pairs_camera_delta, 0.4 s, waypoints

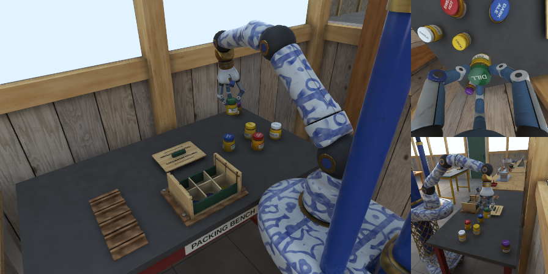R 109 -160 1177, 17 79 58, -91 -10 41, 38, tips 0 -27 146, 23 14 146, -23 14 146. Base. Camera 660, -5 -85 -52

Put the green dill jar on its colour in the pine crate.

position x=-40 y=+75 z=-122 rotation rx=-0.9 ry=-0.2 rz=+0.4 grip=-15 thumb thumb_x=+0 thumb_y=+13 thumb_z=-5 index index_x=-15 index_y=-11 index_z=-8 middle middle_x=+14 middle_y=-10 middle_z=-7 | base forward=+0 left=+0 turn_left=+0.0
